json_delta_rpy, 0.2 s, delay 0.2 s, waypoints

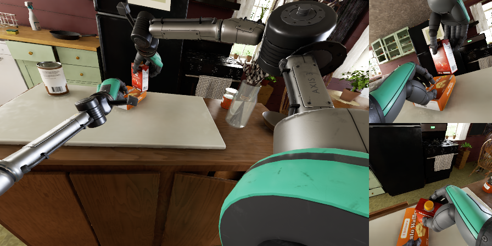R 684 -406 160, 56 11 -82, 19 -98 0, 33, tips 15 22 124, 21 70 125, 4 70 125, -12 68 122, -28 67 109. L 676 -330 68, 41 -64 -66, -67 28 -69, 13, tips 15 -34 124, 21 -61 125, 4 -61 125, -12 -62 122, -27 -64 109. Camera 158 -67 354, 50 -65 -57, -71 -68 16

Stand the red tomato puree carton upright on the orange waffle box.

{"right": {"position": {"x": 39.8, "y": 3.9, "z": -6.4}, "rotation": {"roll": -0.3, "pitch": -0.2, "yaw": 0.6}, "grip": 0.19, "thumb": {"thumb_x": 1.3, "thumb_y": 15.3, "thumb_z": -4.0}, "index": {"index_x": 0.4, "index_y": -9.3, "index_z": -2.0}, "middle": {"middle_x": 0.2, "middle_y": -4.4, "middle_z": -1.3}, "ring": {"ring_x": 0.4, "ring_y": -2.8, "ring_z": -0.8}, "little": {"little_x": 0.1, "little_y": -0.1, "little_z": 0.0}}, "left": {"position": {"x": 0.8, "y": 0.9, "z": -2.9}, "rotation": {"roll": 1.0, "pitch": 0.2, "yaw": 0.0}, "grip": 0.32, "thumb": {"thumb_x": -3.1, "thumb_y": 17.4, "thumb_z": 2.1}, "index": {"index_x": 0.0, "index_y": 0.0, "index_z": -0.5}, "middle": {"middle_x": 0.0, "middle_y": 0.5, "middle_z": 0.3}, "ring": {"ring_x": 0.0, "ring_y": 0.1, "ring_z": 0.0}}}
